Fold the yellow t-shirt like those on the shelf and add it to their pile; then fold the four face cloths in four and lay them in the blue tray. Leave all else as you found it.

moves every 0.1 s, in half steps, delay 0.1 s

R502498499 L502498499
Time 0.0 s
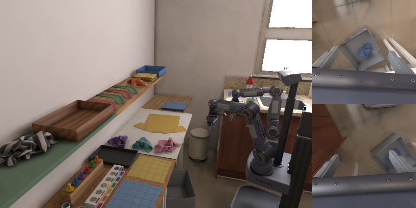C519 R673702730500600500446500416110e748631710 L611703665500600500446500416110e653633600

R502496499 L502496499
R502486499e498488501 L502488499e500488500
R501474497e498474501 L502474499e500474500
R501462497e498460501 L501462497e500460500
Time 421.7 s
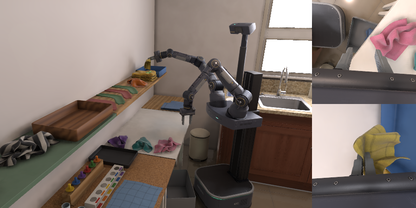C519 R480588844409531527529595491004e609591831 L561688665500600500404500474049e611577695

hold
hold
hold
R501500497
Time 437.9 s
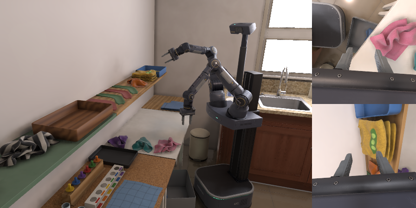C519 R516580786417550524548587486056e631564812 L561688665500600500404500474049e611577695

hold
hold
R509532476501498491500e494496492 L495508498500500500503
R517566454502494484500 L488516497
R522586439504492479500 L485522496
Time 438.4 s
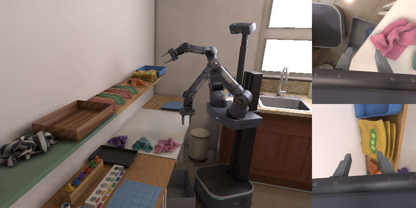C519 R517585783419553523552585487056e631563810 L560689665500600500404500474049e609579695

R521582443503492477500 L487520495
R521582443503492477500 L486520497
R521584443503492477500 L485520496
R522584440503490477500 L485520496
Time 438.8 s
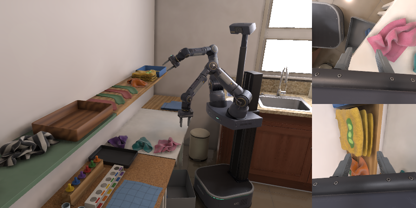C519 R520602772426565520565576492056e632556796 L556694665500600500404500474052e605582694

R523582442501490478500 L485520496
R523584442501492478500 L484520498
R522582445504492479500 L484520498500498500503
R521582443504492479500 L485520496
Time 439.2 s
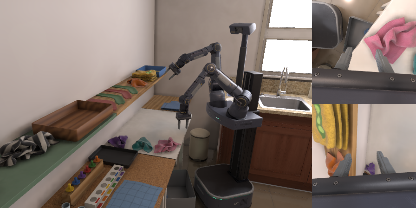C519 R524620760436575518576565498056e631551775 L553698664500600500404500474052e602586693

R521582443501490478500 L485520496
R518586445499490477500 L483520496
R514588446497490477500 L484520498e482526499
R510586448498490479500 L486520497e485524500
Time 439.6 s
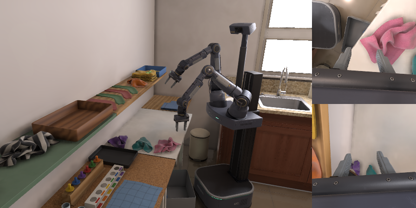C519 R527638749448584515585552504056e623552762 L549702663500600500404500473055e598591692

R510586446498490479500 L488518497e486522497
R511586445496490480500 L491512499e490514496
R511586445495490478500 Le495506498
R512586447495488478500 L502498499
